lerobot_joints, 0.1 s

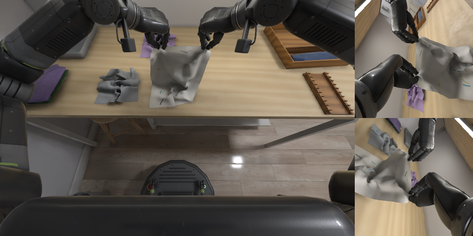R joints 104 47 -83 105 82 -50 -9, 574 -101 182, 38 1 -93, 39 90 17, 0, tips 15 36 125, 22 51 126, 3 50 127, -13 47 121, -28 49 109. L joints 91 38 -66 103 73 -62 -9, 573 61 181, 37 0 -93, -36 92 -15, 0, tips 15 -40 124, 22 -55 127, 4 -51 125, -13 -47 122, -28 -49 109. Torso joints 176. Base. Head 0 55. Camera 149 0 474, 42 0 -91, 0 -100 0
{"right_j1.pos": 103.9, "right_j2.pos": 47.0, "right_j3.pos": -83.4, "right_j4.pos": 105.1, "right_j5.pos": 81.9, "right_j6.pos": -49.5, "right_j7.pos": -8.9, "right_grip.pos": 0, "right_thumb_x.pos": 14.7, "right_thumb_y.pos": 36.0, "right_thumb_z.pos": 125.2, "right_index_x.pos": 21.7, "right_index_y.pos": 50.8, "right_index_z.pos": 125.8, "right_middle_x.pos": 3.3, "right_middle_y.pos": 49.9, "right_middle_z.pos": 127.0, "right_ring_x.pos": -12.7, "right_ring_y.pos": 46.7, "right_ring_z.pos": 121.4, "right_little_x.pos": -27.7, "right_little_y.pos": 49.2, "right_little_z.pos": 109.2, "left_j1.pos": 91.1, "left_j2.pos": 37.8, "left_j3.pos": -66.0, "left_j4.pos": 103.1, "left_j5.pos": 73.2, "left_j6.pos": -62.1, "left_j7.pos": -9.3, "left_grip.pos": 0, "left_thumb_x.pos": 14.6, "left_thumb_y.pos": -40.3, "left_thumb_z.pos": 123.6, "left_index_x.pos": 22.0, "left_index_y.pos": -55.5, "left_index_z.pos": 126.9, "left_middle_x.pos": 4.0, "left_middle_y.pos": -50.5, "left_middle_z.pos": 125.3, "left_ring_x.pos": -12.8, "left_ring_y.pos": -47.1, "left_ring_z.pos": 121.8, "left_little_x.pos": -27.8, "left_little_y.pos": -48.6, "left_little_z.pos": 109.1, "t1.pos": 176.0, "forward.pos": 0.0, "left.pos": 0.0, "turn_left.pos": 0.0, "pan.pos": 0.0, "tilt.pos": 54.9}

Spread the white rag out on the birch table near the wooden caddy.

{"right_j1.pos": 105.8, "right_j2.pos": 48.8, "right_j3.pos": -82.2, "right_j4.pos": 107.9, "right_j5.pos": 79.2, "right_j6.pos": -49.8, "right_j7.pos": -7.0, "right_grip.pos": 0, "right_thumb_x.pos": 15.7, "right_thumb_y.pos": 49.8, "right_thumb_z.pos": 120.8, "right_index_x.pos": 20.8, "right_index_y.pos": 41.5, "right_index_z.pos": 122.6, "right_middle_x.pos": 4.1, "right_middle_y.pos": 44.0, "right_middle_z.pos": 124.0, "right_ring_x.pos": -12.7, "right_ring_y.pos": 46.6, "right_ring_z.pos": 121.4, "right_little_x.pos": -27.5, "right_little_y.pos": 49.5, "right_little_z.pos": 109.2, "left_j1.pos": 93.7, "left_j2.pos": 38.0, "left_j3.pos": -66.4, "left_j4.pos": 105.9, "left_j5.pos": 69.9, "left_j6.pos": -61.9, "left_j7.pos": -5.5, "left_grip.pos": 0, "left_thumb_x.pos": 15.5, "left_thumb_y.pos": -47.8, "left_thumb_z.pos": 121.1, "left_index_x.pos": 20.5, "left_index_y.pos": -43.8, "left_index_z.pos": 123.1, "left_middle_x.pos": 4.5, "left_middle_y.pos": -48.9, "left_middle_z.pos": 123.9, "left_ring_x.pos": -12.8, "left_ring_y.pos": -47.3, "left_ring_z.pos": 121.7, "left_little_x.pos": -27.8, "left_little_y.pos": -49.3, "left_little_z.pos": 109.1, "t1.pos": 175.0, "forward.pos": 0.0, "left.pos": -0.2, "turn_left.pos": 0.0, "pan.pos": 0.1, "tilt.pos": 54.9}
